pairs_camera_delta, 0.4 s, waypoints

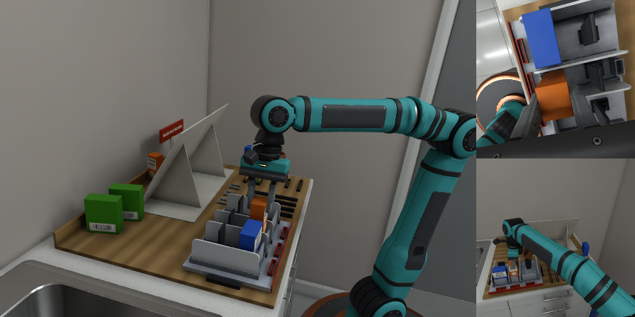R 53 114 850, -11 97 22, -95 -16 25, 36. Base. Camera 554, 6 -93 -36

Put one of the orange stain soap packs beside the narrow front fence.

position x=-2 y=+30 z=+12 grip=-2 | base forward=+0 left=+0 turn_left=+0.0
